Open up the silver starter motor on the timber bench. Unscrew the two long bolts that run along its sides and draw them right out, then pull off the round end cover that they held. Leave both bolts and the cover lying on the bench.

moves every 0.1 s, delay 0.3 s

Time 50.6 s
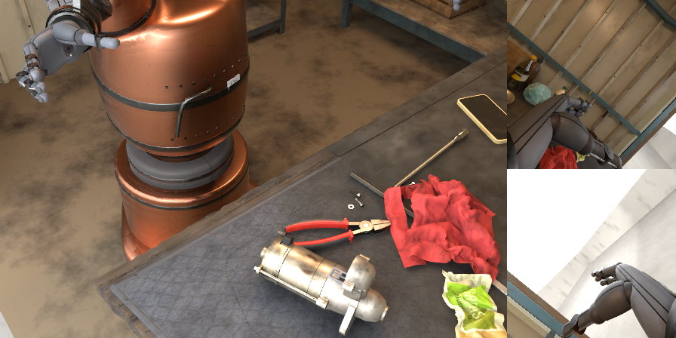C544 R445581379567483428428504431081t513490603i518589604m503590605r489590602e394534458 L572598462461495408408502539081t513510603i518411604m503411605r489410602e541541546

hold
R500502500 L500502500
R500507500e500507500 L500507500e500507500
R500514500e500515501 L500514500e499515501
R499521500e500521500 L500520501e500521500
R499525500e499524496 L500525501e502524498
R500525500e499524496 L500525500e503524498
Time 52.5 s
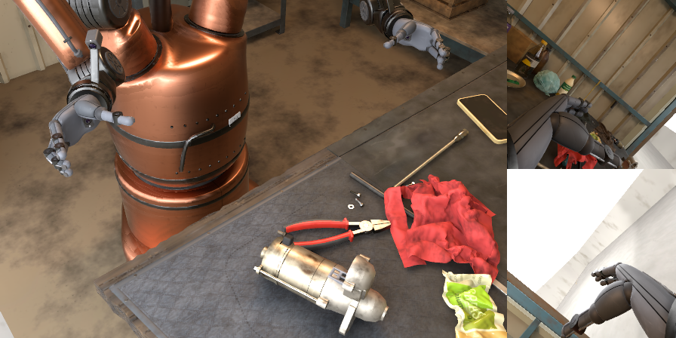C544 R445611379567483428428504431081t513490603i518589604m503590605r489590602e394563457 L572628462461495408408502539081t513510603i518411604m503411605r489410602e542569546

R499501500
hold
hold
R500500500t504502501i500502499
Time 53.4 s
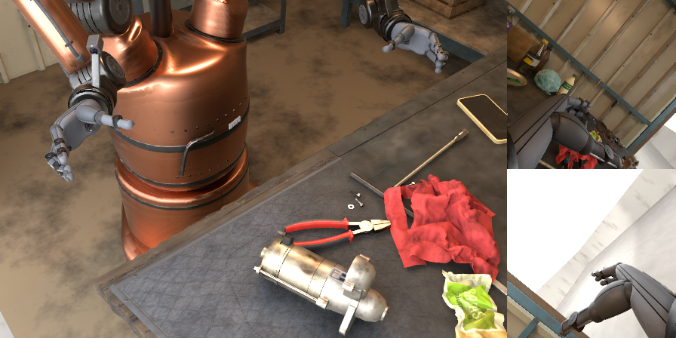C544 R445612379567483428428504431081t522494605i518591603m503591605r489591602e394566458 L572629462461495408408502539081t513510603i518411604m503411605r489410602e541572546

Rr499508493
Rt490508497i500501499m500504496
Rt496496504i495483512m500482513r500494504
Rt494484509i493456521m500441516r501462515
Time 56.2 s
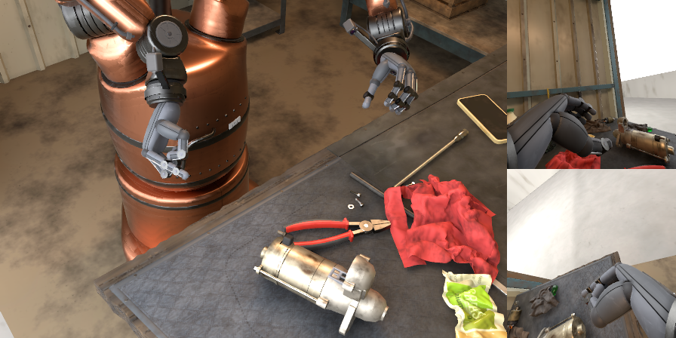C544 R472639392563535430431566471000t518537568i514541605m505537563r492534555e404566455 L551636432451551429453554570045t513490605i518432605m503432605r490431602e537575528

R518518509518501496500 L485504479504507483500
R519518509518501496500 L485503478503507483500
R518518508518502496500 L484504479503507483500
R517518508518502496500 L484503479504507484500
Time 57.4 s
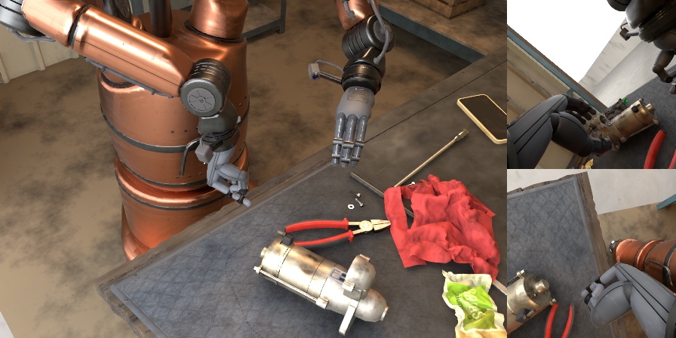C544 R495667401568564464443577530000t518537568i514541605m505537563r492534555e414590433 L532643405488587451521550584045t513490605i518432605m503432605r490431602e522577508

L484504479504507484500
L483504479503507483500
L486508479502505487500
L490516477501502494500
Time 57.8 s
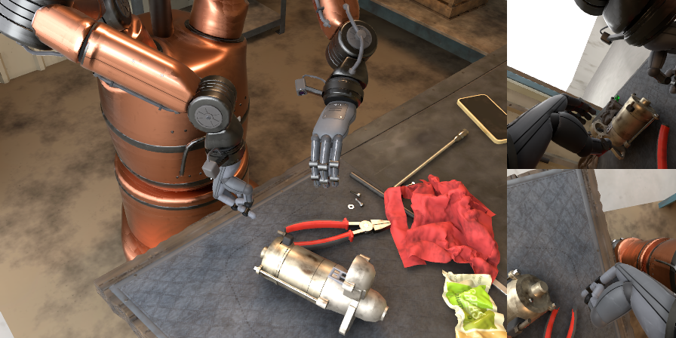C544 R497672401568564464443577530000t518537568i514541605m505537563r492534555e415593431 L526645396505590457541538583045t513490605i518432605m503432605r490431602e513580500

L494522476
L494523476500500500500
L495517482
L497508492
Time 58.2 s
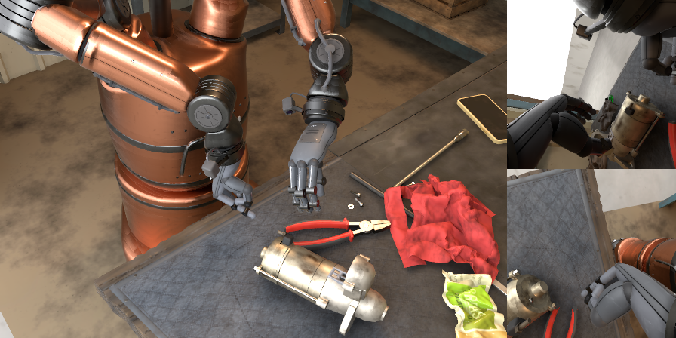C544 R496672401568564464443577530000t518537568i514541605m505537563r492534555e415593431 L520650387518589459553526581045t513490605i518432605m503432605r490431602e505587491

hold
hold
hold
hold
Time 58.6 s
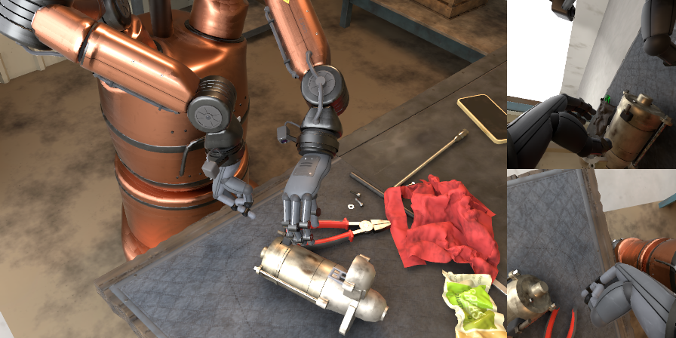C544 R496672400568564464443577530000t518537568i514541605m505537563r492534555e415593431 L519657379518590460553526581045t513490605i518432605m503432605r490431602e503598485

hold
L501499500
hold
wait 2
R504502496 L501506498
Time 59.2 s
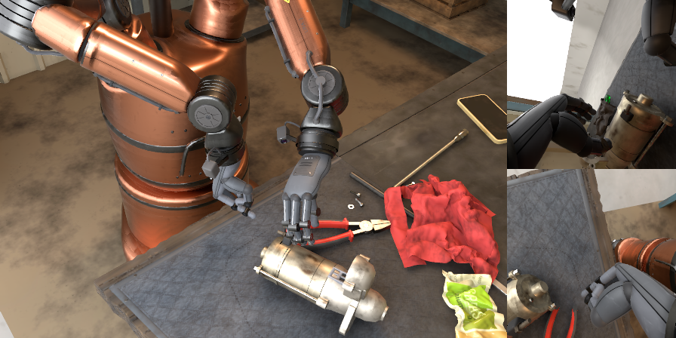C544 R496672401568564464443577530000t518537568i514541605m505537563r492534555e415593431 L519657379518589459553526581045t513490605i518432605m503432605r490431602e503597485

R508506493 L502514496
R510508491 L504518494500499500500
R510507492500499500500 L504517494
R509506492 L503516495
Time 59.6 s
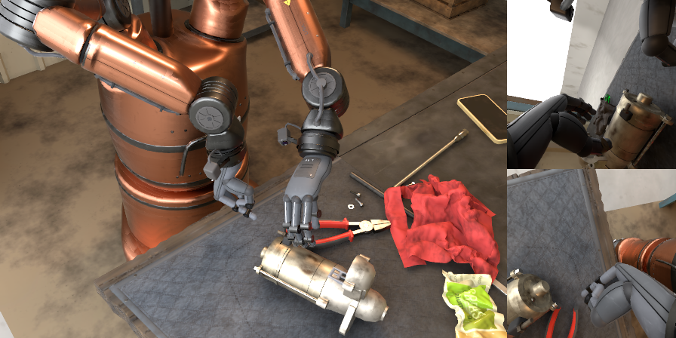C544 R498672399568564464443577530000t518537568i514541605m505537563r492534555e416594431 L519658379518589459553526581045t513490605i518432605m503432605r490431602e503598485

R510507493 L502516495500499500500
R510507492 L501513496
R508506493 L499508497
R505503496 L498507499
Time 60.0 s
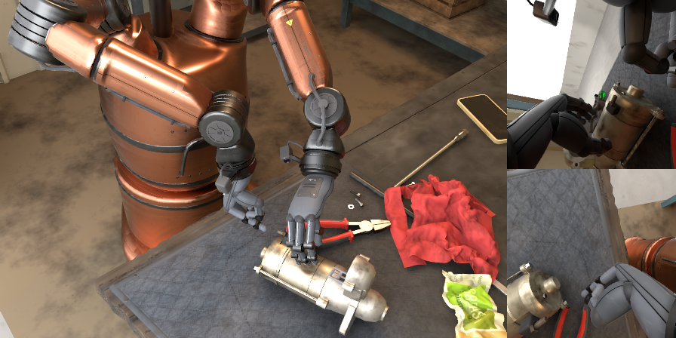C544 R502676396568564465443577530000t518537568i514541605m505537563r492534555e420598429 L521666376519590460552526581045t513490605i518432605m503432605r490431602e504606483

R502501499500499500500 L499508499
L499509499
L499510499t501498500
L499509499t501494500m500501500r500505500
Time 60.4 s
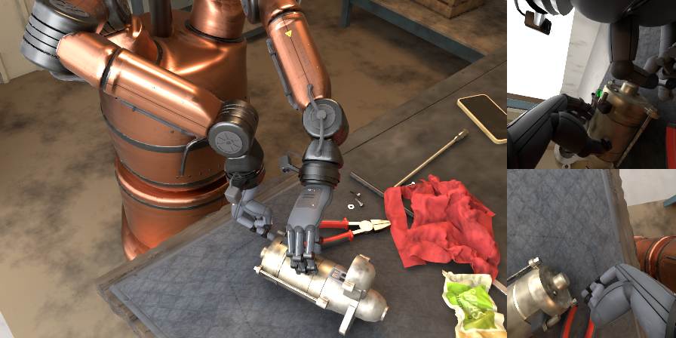C544 R505678393568564465443577530000t518537568i514541605m505537563r492534555e424602428 L521670375519589459551526582047t512490604i517431605m503432605r490431602e504610481

Lt502489500i500505500m500502500
hold
hold
hold
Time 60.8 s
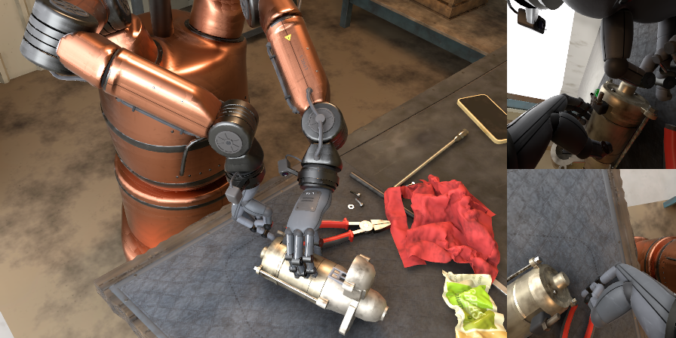C544 R505678394568564465443577529000t518537568i514541605m505537563r492534555e424602428 L520671374519589459551526582051t511493604i517429605m503431605r490434602e504612481

Lt503490500
R500500498
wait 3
R510495500
R517491500
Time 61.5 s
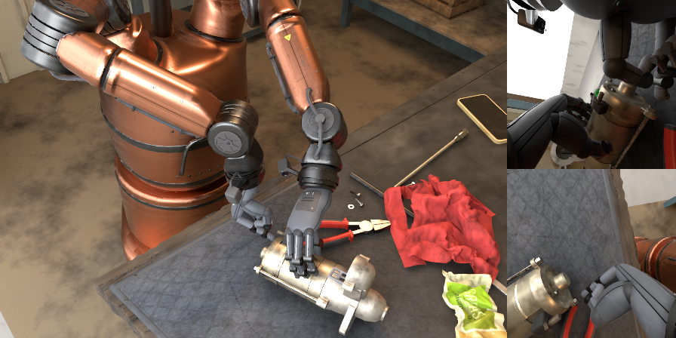C544 R505678393568564465443577529000t518537568i514541605m505537563r492534555e424602428 L520671374519589459551526582050t511493604i517429605m503431605r490436602e504612481

R513497498
R503504495
R498507495
R499508497
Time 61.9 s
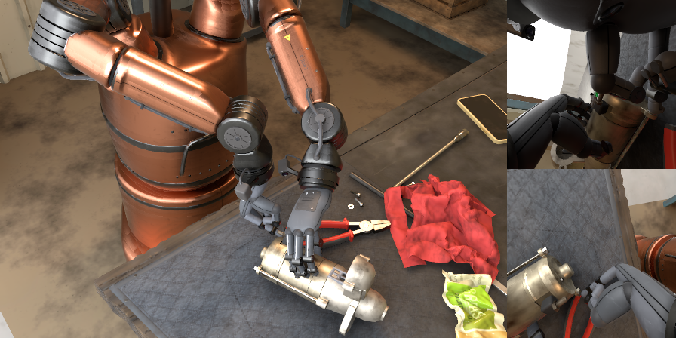C544 R509675393568564465443577530000t518537568i514541605m505537563r492534555e426602428 L520671374519589459551526582050t511493604i517429605m503431605r490436602e504612481

R499509498
R499510497
R500512497i499505502
R501512497i499508503
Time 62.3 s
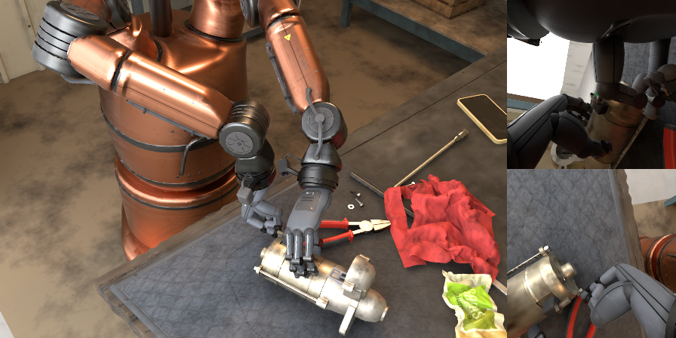C544 R509677393569564465443577529000t518537568i515536603m505537563r492534555e428604427 L520671375519589459551526582050t511492604i517429605m503431605r490436602e504612481

R502506500i498510504 Lt504490500i501506500
R504500503i498513505
R503493502i498513505
R501486498500500500500i499503501
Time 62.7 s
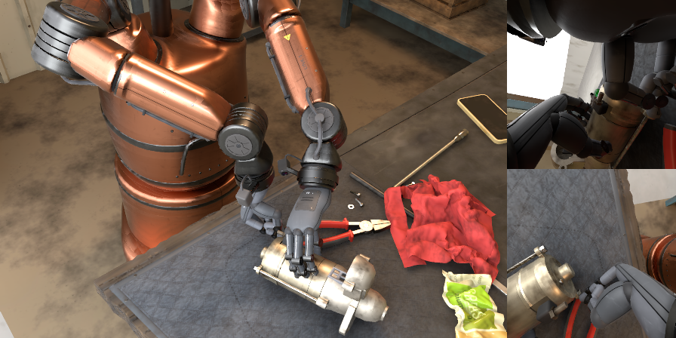C544 R509679393569564465443577529000t517536568i516531601m505537563r492534555e427604427 L520671375519589459551526582050t511492604i517429605m503431605r490436602e504613481

R498492495i500499500
R498503494i500497499
R498508495
R499508497i500499500
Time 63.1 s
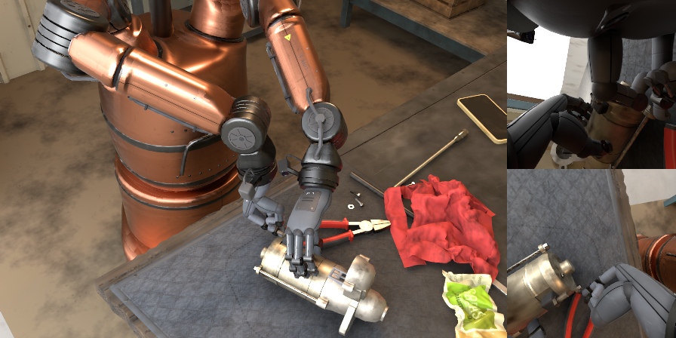C544 R510675393568564465443577529000t518537567i514543606m505537563r492534555e428603428 L520671374519589459551526582050t511493605i517429605m503431605r490436602e504612481

R499508497
R499510497
R500511497i499504501
R500512497i499508503
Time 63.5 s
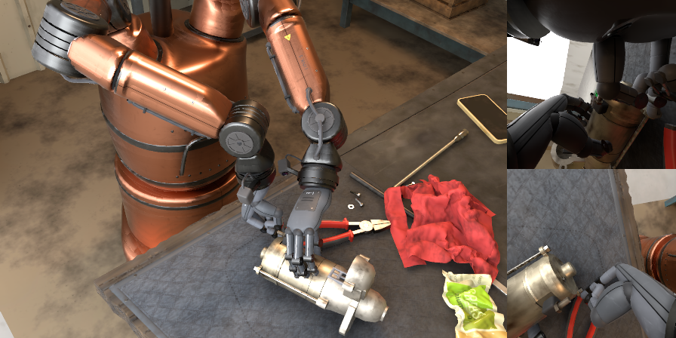C544 R509677393568564465443577529000t518537567i515536603m505537563r492534555e428604428 L520671374519589459551526582050t511492605i517428605m503431605r490436602e504612481

R502507500i498511504
R503502503i498512504
Ri499504501 Lt504490500
R500499498i500499500 Li500506500
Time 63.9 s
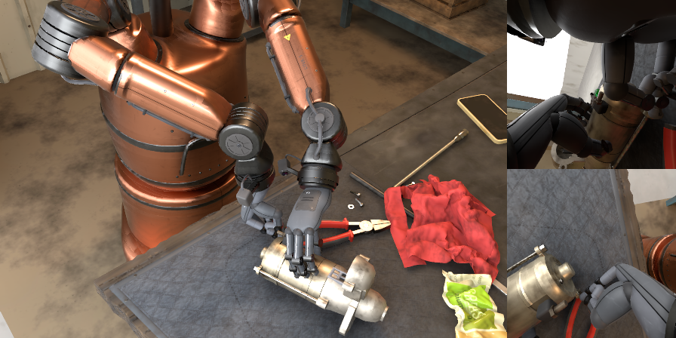C544 R509680393568564465443577529000t517536568i515536603m505537563r492534555e428604427 L520671374519589459551526582050t511492605i517428605m503431605r490436602e504613481

R497502492
R494501489
R494497491i500499500
R496493493
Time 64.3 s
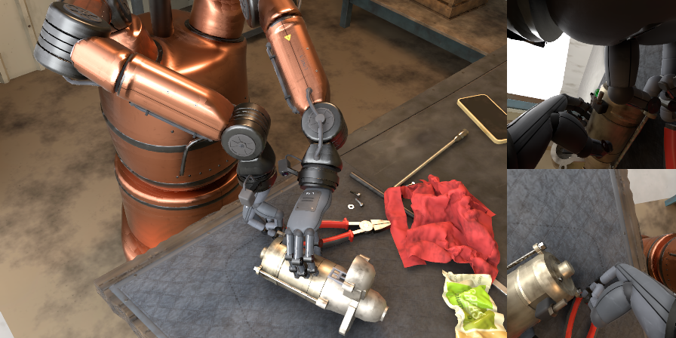C544 R509680393568564465443577529000t518537567i514541605m505537563r492534555e428604427 L520671374519589459551526582050t512492605i517428605m503431605r490436602e504612481

R499488496
R501484500i501495499
R506488507e500496501
R509495513i501495498
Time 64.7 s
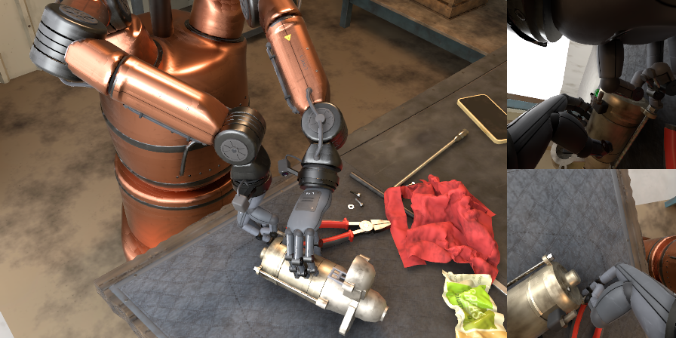C544 R507678390568564465443576530000t518537567i514544606m505537563r492534555e427605427 L520671374519589459551526582050t512493605i517429605m503431605r490436602e504612481

R507506510i500499500
R505512507
R501514502
R498512497i500501500
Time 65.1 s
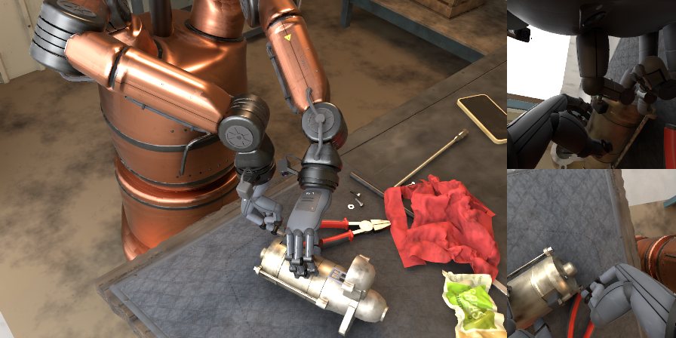C544 R509674393568564465443577529000t518537567i515538604m505537563r492534555e427603428 L520671374519589459551526582050t512492605i517429605m503431605r490436602e504612481

R495508492
R493502489
R494497490i499502501
R497492493i499503501
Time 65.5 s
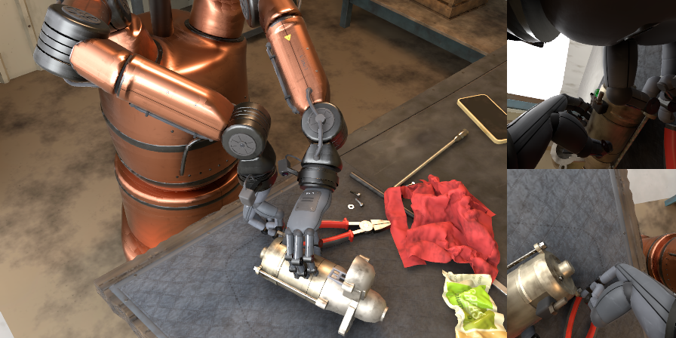C544 R510679393568564465443577529000t518537567i515539604m505537563r492534555e428605427 L520671374519589459551526582050t511492605i517429605m503431605r490436602e504612481

R499487496i499500500
R501485500i501496499
R505489507
R509497511i501494498 Lt505490499i500506500
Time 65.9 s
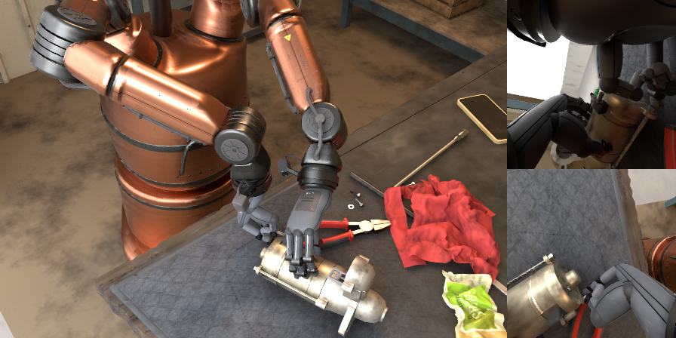C544 R507678390568564465443576529000t518537567i513546606m505537563r492534555e426605427 L520671374519589459551526582050t511492605i517429605m503431605r490436602e504612481

R508506510i500496499
R505512508i500499500
R501514503
R498512497
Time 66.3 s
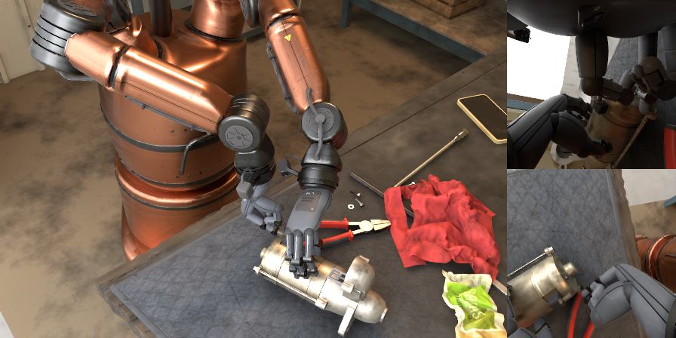C544 R510674393568564465443577529000t518537567i515540605m505537563r492534555e427602428 L520671374519589459551526582050t511492604i517428605m503431605r490436602e504612481

R495508491
R493503489
R494497490 Lm500503499
R496492492
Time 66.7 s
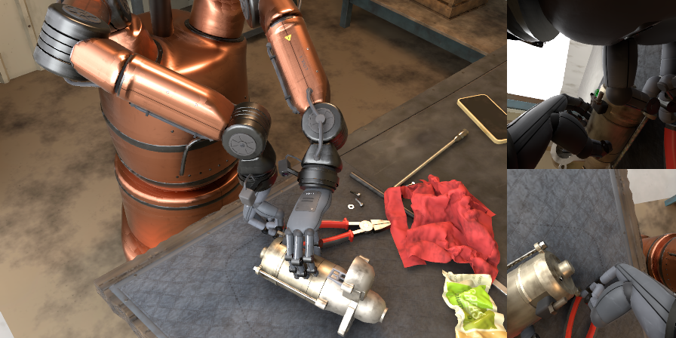C544 R510679393568564465443577529000t518537567i515540604m505537563r492534555e428605427 L520671374519589459551527582050t511492604i517428605m503431605r490436602e504612481

R499487496
R502484501i500497499
R505488508i500497499
R508496513i500497499
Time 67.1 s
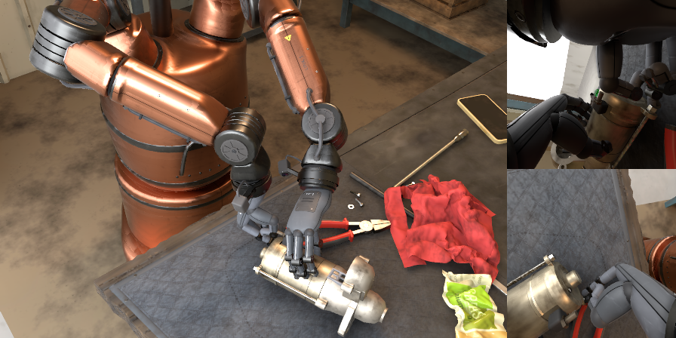C544 R507678389568564465443576529000t518537567i514543605m505537563r492534555e426605427 L520671374519589459551526582050t511492604i517428605m503431605r490436602e504612481

R507506511
R505512507i500501500
R501514502
R498512497
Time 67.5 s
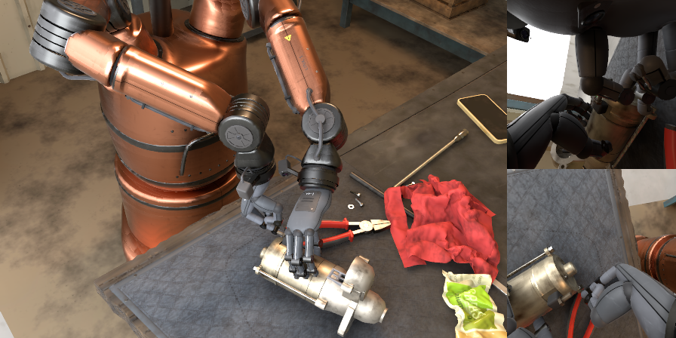C544 R509674393568564465443577529000t518537567i515539604m505537563r492534555e427602428 L520671374519589459551527582050t511492604i517428605m503430605r490436602e504612481

R495508492
R493502489i500501500
R494497490
R495492491i500501500
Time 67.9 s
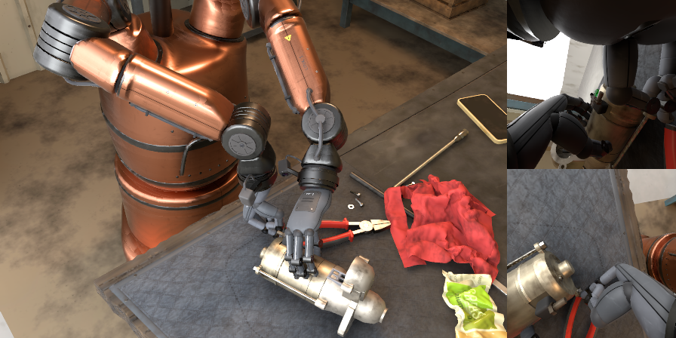C544 R510680393568564465443577529000t518537567i515538604m505537563r492534555e428604427 L520671374519589459551527582050t511492604i517428605m503431605r490436602e504612481

R499485495
R502483500 L500506501
R506488508
R507495511i499500500
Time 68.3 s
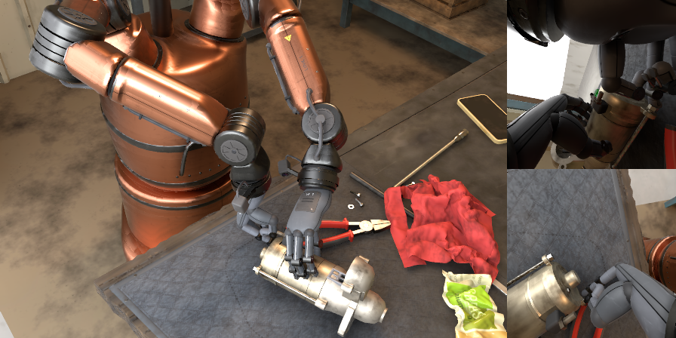C544 R507678389568564465443576529000t518537567i515542605m505537563r492534555e426605427 L520671374519589459551526582050t512492604i517428605m503430605r490436602e504612481

R505499507
Ri500501501
Ri500501500 Lt505491500i500507500
hold
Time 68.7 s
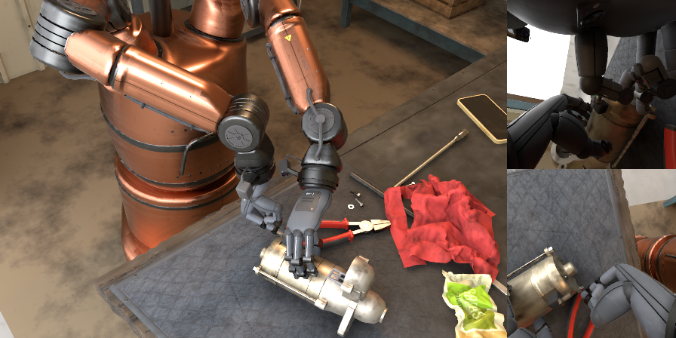C544 R509674392568564465443577529000t518537567i515539604m505537563r492534555e427602428 L520671374519589459551527582050t512492604i517428605m503430605r490436602e504612481

R500501500
R501506503
R502512506
R501514502
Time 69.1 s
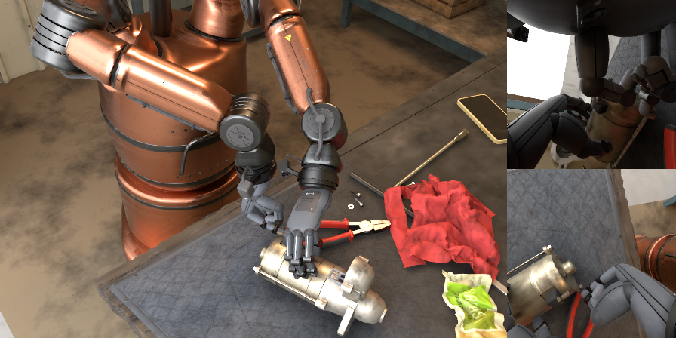C544 R509674393568564465443577529000t518537567i515539604m505537563r492534555e427602428 L520671374519589459551527582050t512492604i517428605m503430605r490436602e504612481

R498512497
R495507491
R493502489
R494497490i499503501
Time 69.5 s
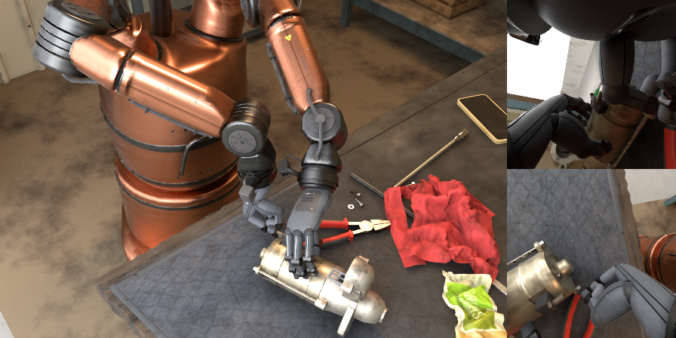C544 R510679394568564465443577529000t518537567i515540604m505537563r492534555e428603428 L520671374519589459551527582050t512492604i517428605m503430605r490436602e504612481

R496492493i499502501
R499487497i500502501
R501485501i500499500
R505489506i501495499
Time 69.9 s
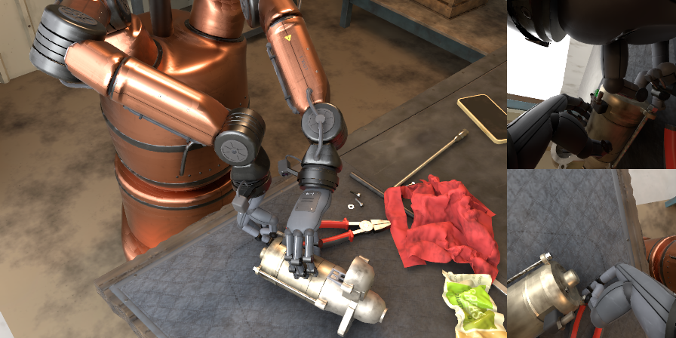C544 R507679390568564465443577529000t518537567i514544606m505537563r492534555e427605427 L520671374519589459551526582050t512492604i517428605m503430605r490436602e504612481

R508496511i501494498
R508505511i501493498
R508512509i501493498
R502514503i500497499
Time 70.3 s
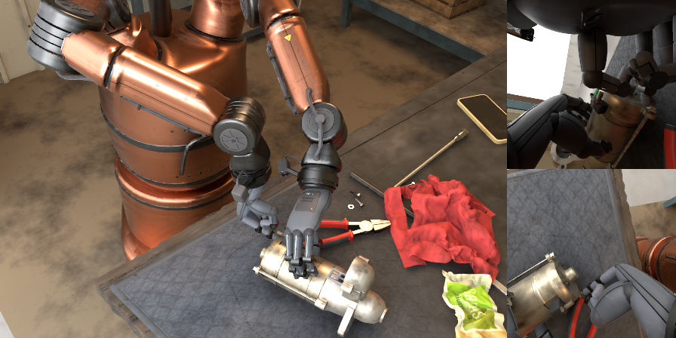C544 R507674391568564465443577529000t518537567i514546606m505537563r492534555e426602428 L520671374519589459551526582050t512492604i517428605m503430605r490436602e504612481

R498512497i500499500
R494508492i500501500
R493503489
R494497490
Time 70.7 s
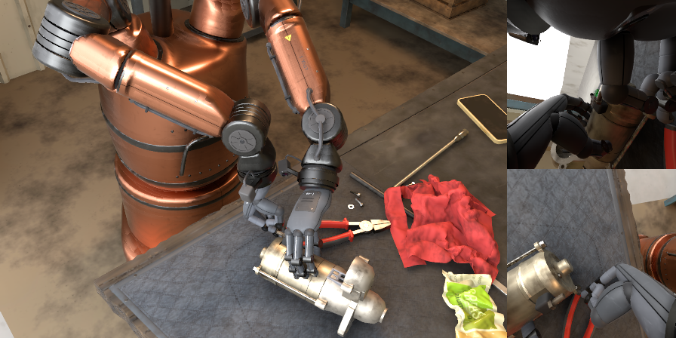C544 R510678394568564465443577529000t518537567i515539604m505537563r492534555e428603428 L520671374519589459551527582050t512492604i517428605m503430605r490436602e504612481

R496492493
R499487497i500497499
R501484501
R506488507
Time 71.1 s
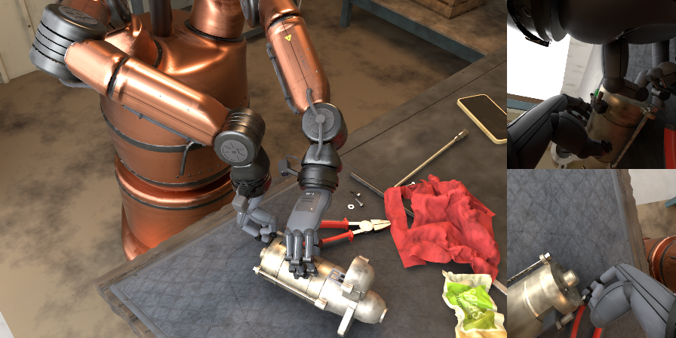C544 R507679390568564465443577529000t518537567i514543605m505537563r492534555e427605427 L520671374519589459551526582050t512492604i517428605m503430605r490436602e504612481

R510495513
R507506511i500499500
R504512508e503507498
R501513502
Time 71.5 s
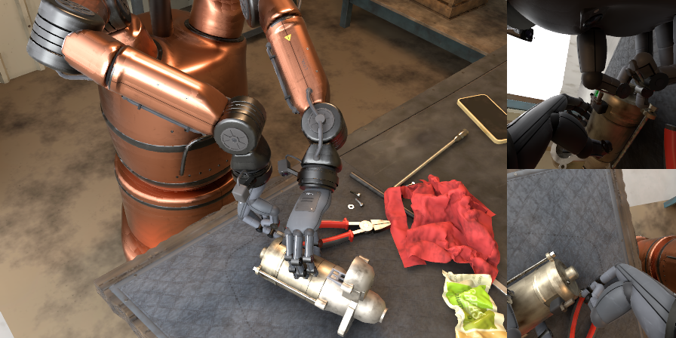C544 R508674391568564465443577529000t518537567i514540604m505537563r492534555e426602428 L520671374519589459551526582050t512492604i517428605m503430605r490436602e504612481

R498512497
R495508492
R493502489
R494497490
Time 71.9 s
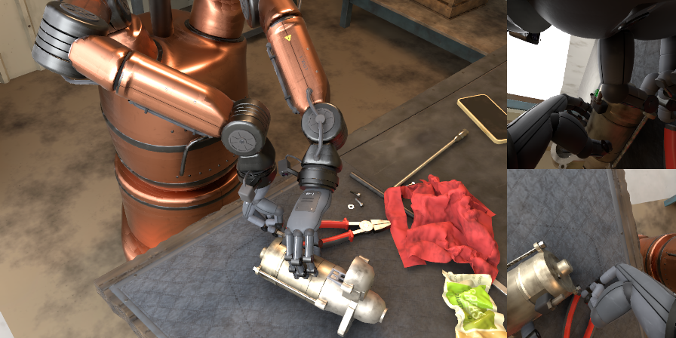C544 R509678394568564465443577529000t518537567i514540605m505537563r492534555e428604427 L520671374519589459551527582050t512492604i517428605m503430605r490436602e504612481

R496492493i500499500
R499487497
R502484501i501496499
R506488507
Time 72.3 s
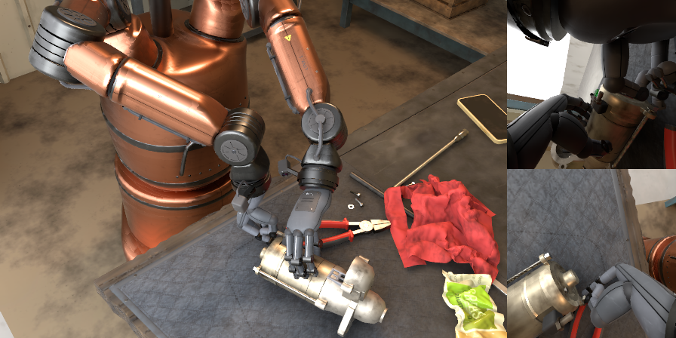C544 R507679390568564465443576529000t518537567i514543605m505537563r492534555e426605427 L520671374519589459551526582050t512492604i517428605m503430605r490436602e504612481

R508495512i500497499
R506506511i499500500
R505513509i500501500
R502514503
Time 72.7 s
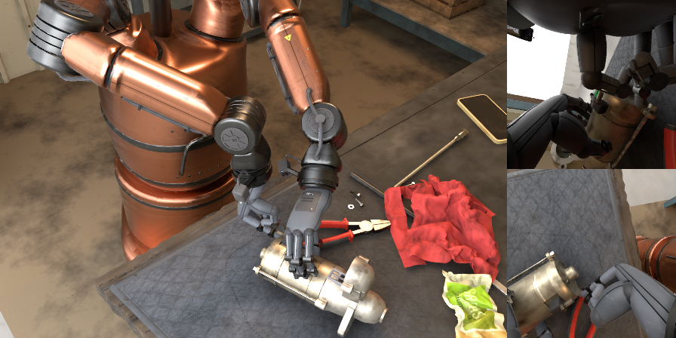C544 R508674391568564465443577529000t518537567i515540604m505537563r492534555e426602428 L520671374519589459551527582050t512492604i517428605m503430605r490436602e504612481

R498511496
R494507491
R493503489i500501500
R494497490
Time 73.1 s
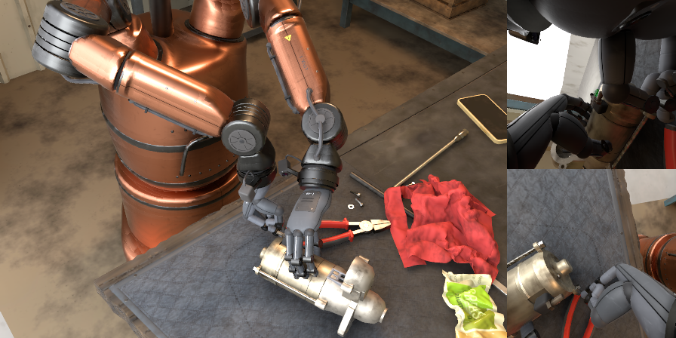C544 R509678394568564465443577529000t518537567i515538604m505537563r492534555e428603428 L520671374519589459551527582050t512492604i517428605m503430605r490436602e504612481

R496492491i499500500
R499486496
R502484501
R505488508
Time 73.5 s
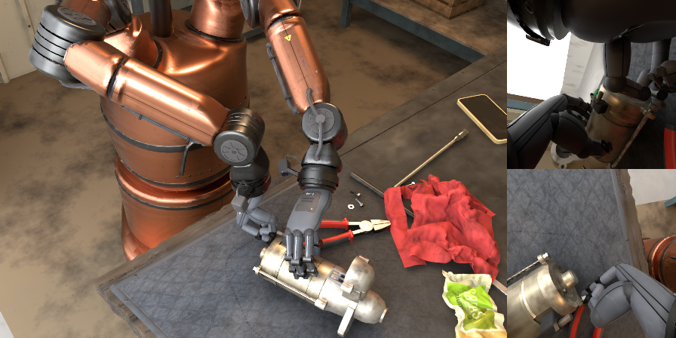C544 R507679390568564465443576529000t518537567i515541605m505537563r492534555e426605427 L520671374519589459551526582050t512492604i517428605m503430605r490436602e504612481

R508495512
R507506511
R505513508i500501500
R501513502
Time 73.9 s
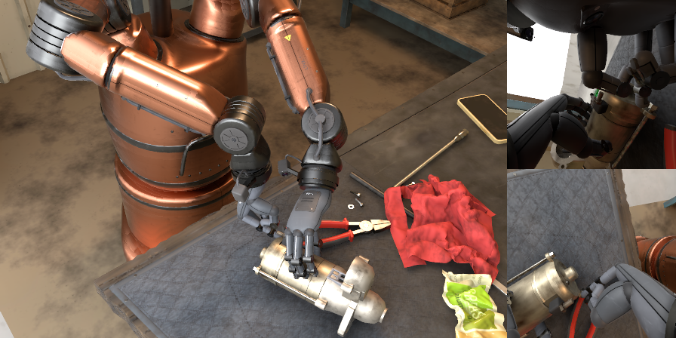C544 R508674392568564465443577529000t518537567i514540604m505537563r492534555e426602428 L520671374519589459551526582050t512492604i517428605m503430605r490436602e504612481

R498511497
R494508492i500501501
R493503489
R494497490
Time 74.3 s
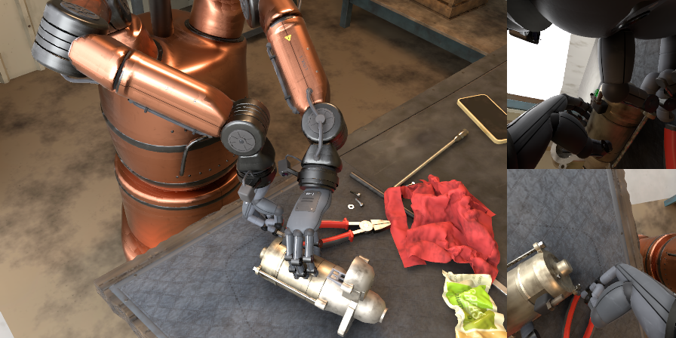C544 R509678394568564465443577529000t518537567i515538604m505537563r492534555e428603428 L520671374519589459551527582050t512492604i517428605m503430605r490436602e504612481

R497492493i500499500
R499487497i500499500
R501484501
R505488507i500496499
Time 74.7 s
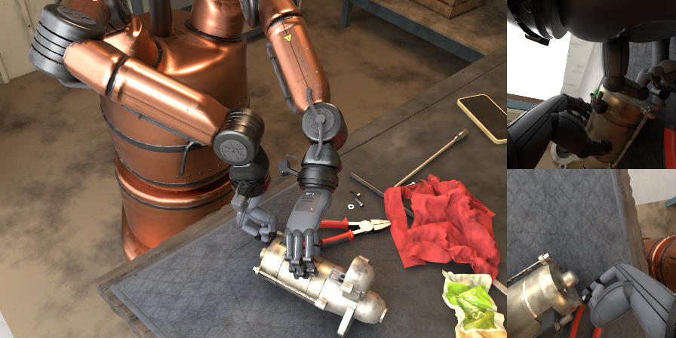C544 R507679390568564465443577529000t518537567i514543605m505537563r492534555e426605427 L520671374519589459551526582050t512492604i517428605m503430605r490436602e504612481

R509495513i500495498
R508505511i500497499
R505512508i500499500
R501514502
